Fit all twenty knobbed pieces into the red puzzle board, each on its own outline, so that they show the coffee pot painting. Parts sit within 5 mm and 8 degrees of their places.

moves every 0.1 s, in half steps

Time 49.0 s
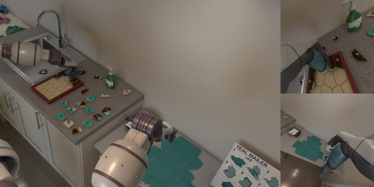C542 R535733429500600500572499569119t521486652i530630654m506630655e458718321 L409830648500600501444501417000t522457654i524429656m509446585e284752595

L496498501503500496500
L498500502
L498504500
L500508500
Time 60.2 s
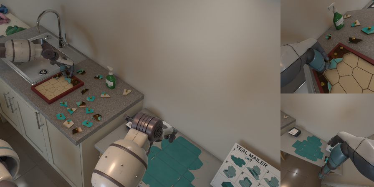C542 R535733429500600500572499569119t521486652i530630654m506630655e458718321 L400833656502600498412501452000t521457653i524427655m509446586e276756594

L500496500t500504500i500496500
L502486500t500509500i499492500m500500502
L514470503500496500500t500509500i498491500m500500503
L529460506500492500500t500506500i499495500m500501504e524476505
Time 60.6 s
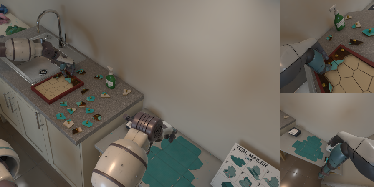C542 R535733429501600500572499569119t521486652i530630654m506630655e458718321 L402829656502600498413501450013t521466653i523418655m509446588e277755594

L562470515502486500500t500502500m500500503
L589486522502478502500m499500503
L605500524502474502500m499499503
L607502526502472502500
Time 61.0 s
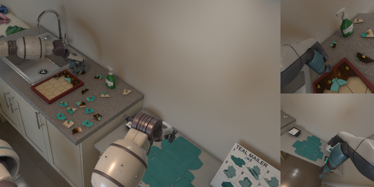C542 R536734429500600500572500569119t521486652i530630654m506630655e458718321 L420826661501600498422500438014t521467653i523418655m508446592e293752597

L605502526502472502500e620494502
L603500525502472500500e627492498
L603500525504472501500
L601506525504474501500
